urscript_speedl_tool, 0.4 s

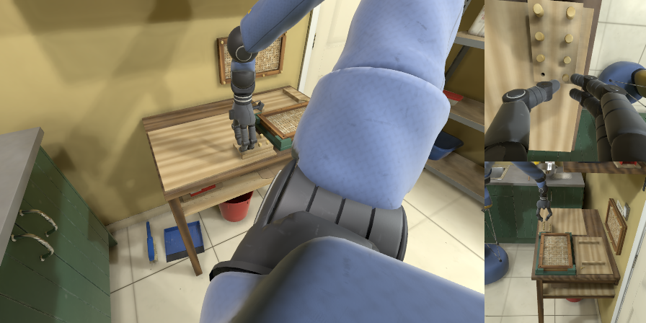R 0 508 666, -1 100 0, 45 0 -89, 17, tips 0 -21 176, 15 19 178, -15 19 178. Base. Head -63 42. Camera 583, 0 67 74, 100 0 0

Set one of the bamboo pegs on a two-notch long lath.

speedl(in_tool([0.000, 0.001, 0.042, 0.00, 0.00, 0.00]), a=5)
rq_move(225)
set_thumb([0.000, 0.000, 0.000])
set_index([0.000, 0.000, 0.000])
set_middle([0.000, 0.000, 0.000])
set_base([0.000, 0.000, 0.000])
set_head([0.00, 0.00])
